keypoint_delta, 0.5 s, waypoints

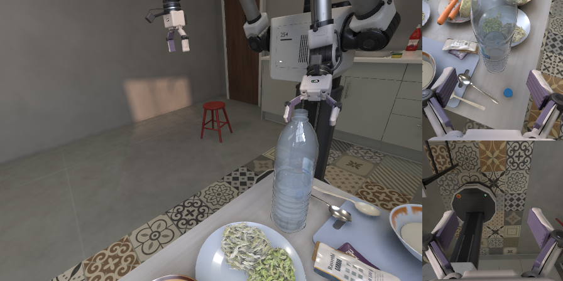R -132 42 859, 0 100 0, -62 0 79, 96. L 231 219 477, -40 62 -68, -83 7 56, 96. Camera 469, -4 46 89, 100 9 0

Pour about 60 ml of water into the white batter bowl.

R501500499 L507602509477434470483449477
